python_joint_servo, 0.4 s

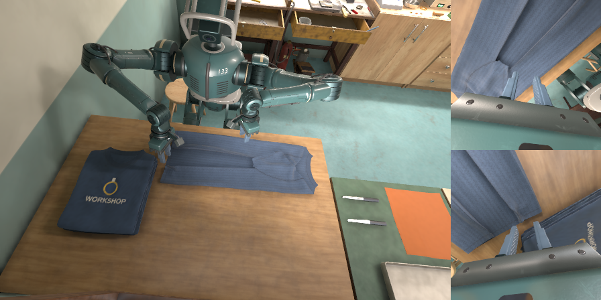R joints 123 29 -118 103 -74 71 -12, 478 -110 913, 20 -1 -98, 96 -19 20, 32. L joints 127 53 -107 127 -66 89 11, 336 196 945, 0 2 -100, -85 -52 -1, 30. Torso joints 264. Base. Camera 881 145 1663, -54 -2 -84, -15 99 7
right.servo_j([2.149, 0.501, -2.051, 1.793, -1.298, 1.231, -0.212])
right.gripper.move(0.032)
left.servo_j([2.214, 0.931, -1.870, 2.209, -1.143, 1.557, 0.194])
left.gripper.move(0.030)
torso.move(0.264)
base.move(0.000, 0.000, 0.000)

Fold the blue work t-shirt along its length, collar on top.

right.servo_j([2.128, 0.461, -2.060, 1.701, -1.249, 1.246, -0.073])
left.servo_j([2.206, 0.683, -1.840, 2.189, -1.095, 1.444, 0.555])
